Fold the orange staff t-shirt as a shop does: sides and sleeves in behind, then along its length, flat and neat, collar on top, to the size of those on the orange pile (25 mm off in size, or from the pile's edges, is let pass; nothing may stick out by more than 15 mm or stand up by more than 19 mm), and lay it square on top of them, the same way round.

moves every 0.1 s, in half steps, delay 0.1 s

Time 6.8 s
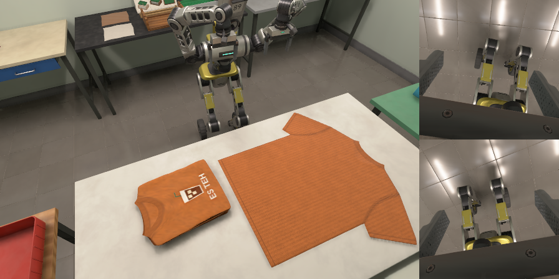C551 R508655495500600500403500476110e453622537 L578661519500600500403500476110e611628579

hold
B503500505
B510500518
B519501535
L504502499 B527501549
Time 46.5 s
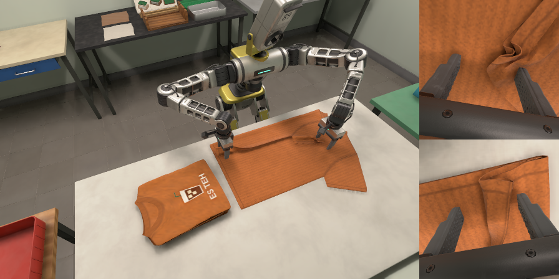C551 R505726408500600499464500593069e443664444 L630728419500600500463500593070e661653481

R502516495 L502504487
R506508485 L504502486
R509502478 L504502488e490496491
R510496473 L504502488
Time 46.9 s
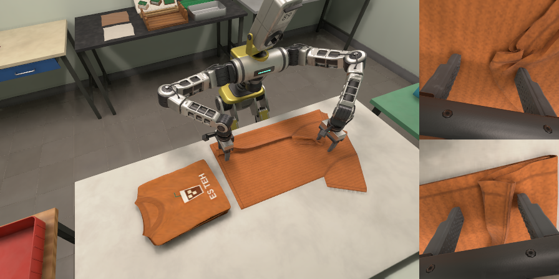C551 R506729406500600500464500593069e444664443 L631729416500600500463500593070e660654479

R510496473 L506500485
R510496475 L506500487
R511496477 L504500488
R509498478e518488483 L504500488
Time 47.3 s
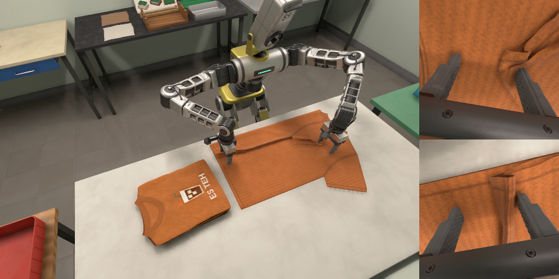C551 R508728400500600500464500593069e448662438 L632729413500600500463500593070e658654477

R509500478e514486487 L506500487
R507502478 L506500487
R507502478 L504500488
R508502480 L504500488
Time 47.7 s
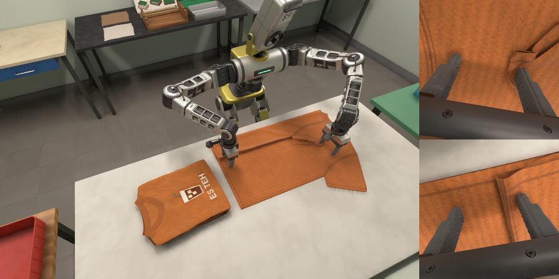C551 R510728395500600500464500593069e451660435 L633729410500600500463500593070e657655476

R509502482 L502500489
R507502483 L503500490
R505502484 L504500492
R504502486 L504502492
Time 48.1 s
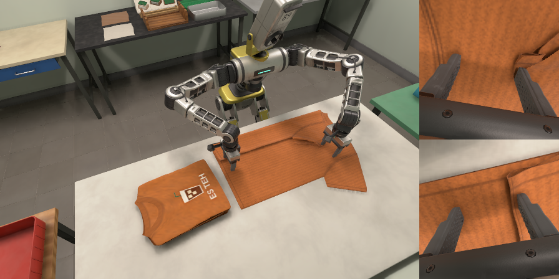C551 R511728391500600500464500593069e454659433 L634729408500600500463500593070e656656474

R505500490 L502502493
R504500494
hold
L500500500
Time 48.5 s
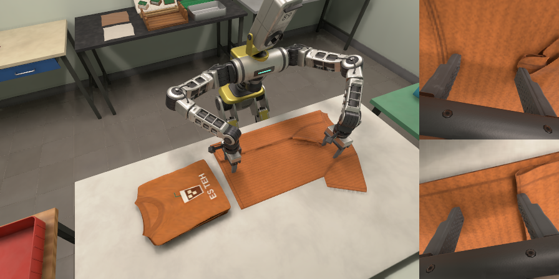C551 R512729390500600500464500593069e455659432 L634729407500600500463500593070e656656474

hold
R499498498 L502496499
R501486496 L503484497
R502472493 L504472492
R505464490 L507464491
R507460485 L513460487
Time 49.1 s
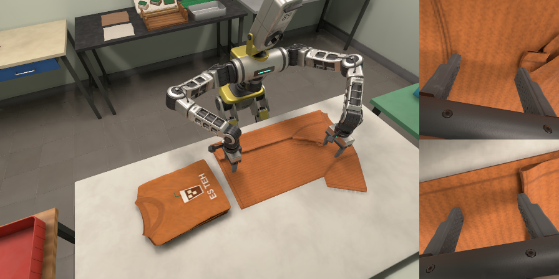C551 R512726389500600500464500593069e455658432 L635726406500600500463500593070e655655474

R512458481 L520458485
R517460477 L528460482
R527464474 L535464479
R534466471 L540468480e486492490
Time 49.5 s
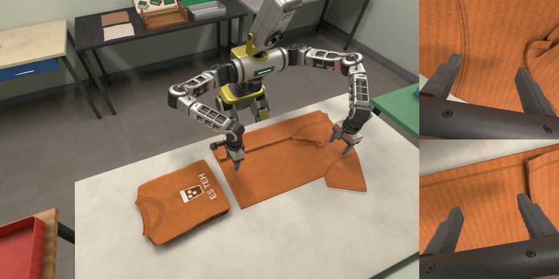C551 R515717385500600500464500593069e458655430 L639717403500600500463500593070e654653473

R538472470 L545472482
R541476471e547478477 L547476484
R538484474 L543484485
R531488479 L536490488
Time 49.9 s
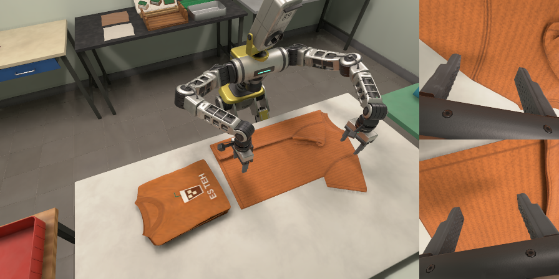C551 R523710379500600500464500593069e468651425 L648710399500600500463500593070e651653471

R517496488 L523496492
R505498496
R500500500
hold
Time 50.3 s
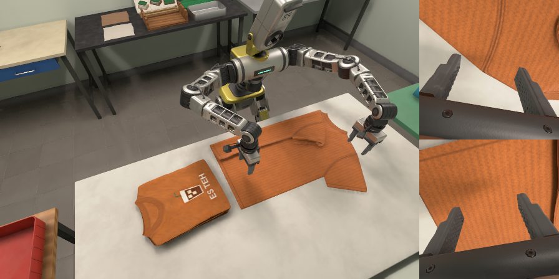C551 R527709376500600500464500593069e472650423 L653709397500600500463500593070e650654470

hold
hold
B501500499
B503500499
B504500498
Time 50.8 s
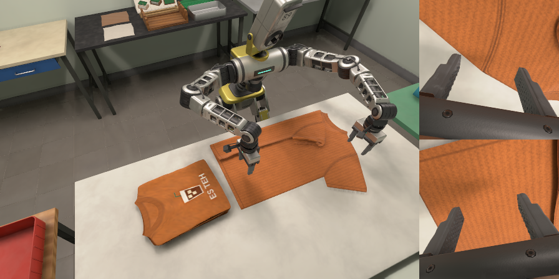C551 R527709376500600499464500593069e472650423 L653709397500600499464500593070e650654469

B504500498
B505500497
B506500497
B507500497
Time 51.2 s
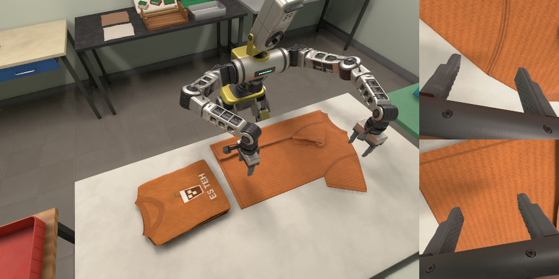C551 R527709374500600499465500594069e472650422 L653709394500600499464500593070e650654467

B507500496
B508500496
B509500496
B509500495
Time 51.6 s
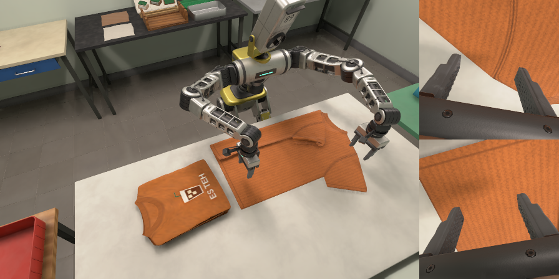C551 R526709371500600500466500594069e473650419 L653709389500600499465500594070e651654462

B510500495
B510500495
B510500495
B510500494
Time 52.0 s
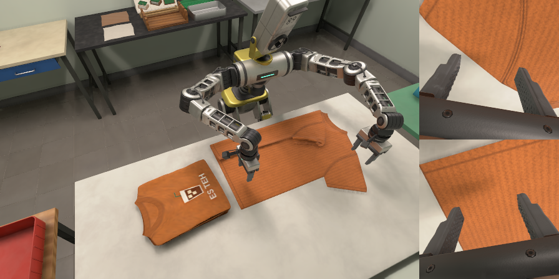C551 R526709367500600500467500594069e473650416 L652709384500600500467500594070e651654456

B511500494
B511500495
B511500495
B510500495
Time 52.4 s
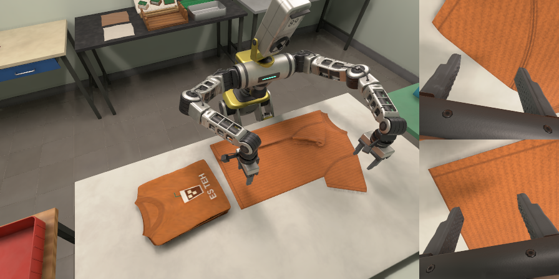C551 R525709364500600500469500595069e473650414 L652709378500600500468500595070e652654451

B510500494
B510500495
B510500495
B509500495
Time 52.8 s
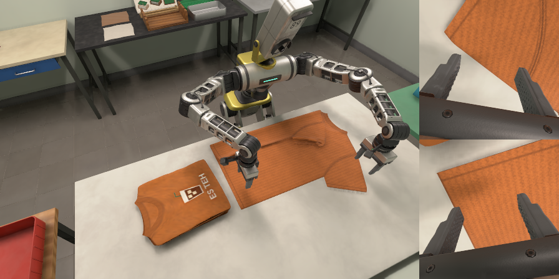C551 R524709359500600500470500595069e472650410 L651709372500600500470500595070e652654444

B508500496
B508500496
B507500496
B506500497
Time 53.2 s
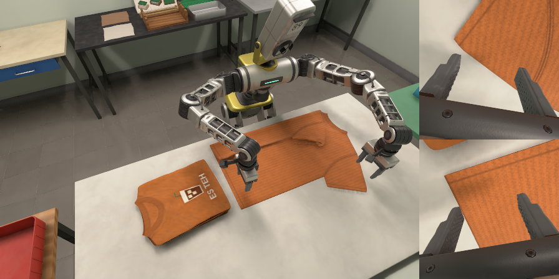C551 R523709356500600500472500596069e472650408 L650709367500600500471500596070e653654440

B505500498
B505500498
B504500498
B503500498
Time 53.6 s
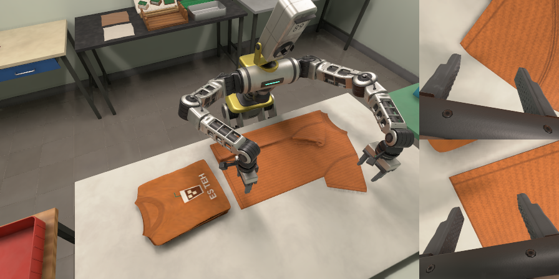C551 R523709355500600500472500596069e472650406 L650709365500600500472500596070e653654437

hold
hold
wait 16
R500504494500498500493 L501506497500498500493
R499510485 L502510495
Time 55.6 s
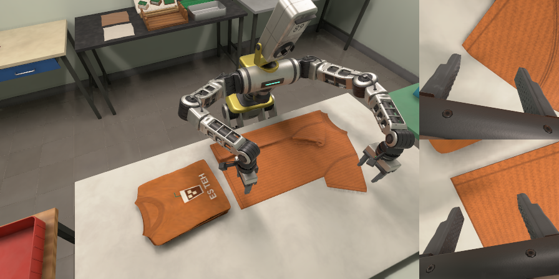C551 R523709354500600500472500596069e473650406 L650709364500600499472500596070e653654436

R500514481500498500493 L504516492500498500493
R501518478500496500493 L506520492500498500500
R500520477500496500493 L506522492500496500493
R501524478500496500493 L504524492500496500500
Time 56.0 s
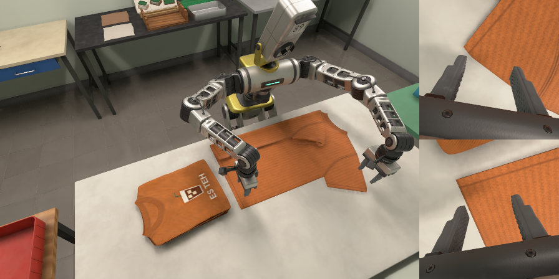C551 R523712350500600500470500595051e475652404 L651713362500600499470500595049e651657435

R501528478500496500493 L504528492500496500493
R500532481500496500493 L504530492500494500500
R499532484500496500496 L504534494
R500532487500496500500 L502532495500496500500
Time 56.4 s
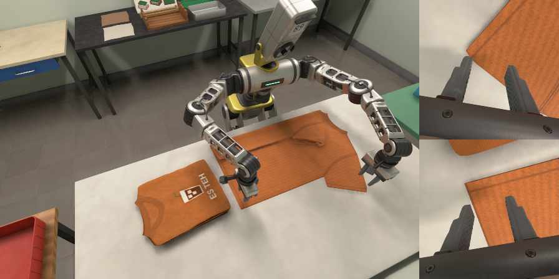C551 R523718346500600500467500595041e478655402 L652718361500600500467500594043e650660433

R501534491500496500500 L503532497500496500500
R500532494500494500500 L501532497500496500500
R499532498 L500530500500496500497
R500530500 L500526500
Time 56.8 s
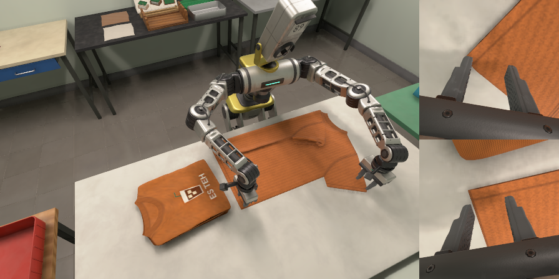C551 R523726344500600500464500593040e480659400 L652726360500600500464500593043e649666432

R500528500 L500524500
R500522500 L500522500
R500512500 L500512500
hold
